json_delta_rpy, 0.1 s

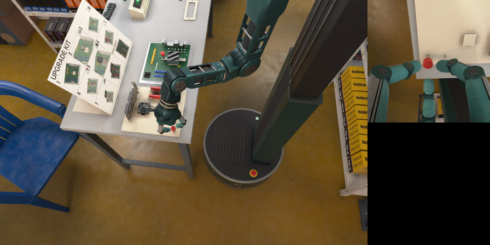R 351 222 72, -2 -2 -100, -49 -87 2, 30, tips 0 -23 152, 20 12 152, -20 12 153. Base. Camera 158 593 968, 15 -39 -91, -98 -18 -9

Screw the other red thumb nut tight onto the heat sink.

{"arm": {"position": {"x": -0.1, "y": 0.0, "z": -1.4}, "rotation": {"roll": 0.3, "pitch": -0.3, "yaw": 0.3}}}
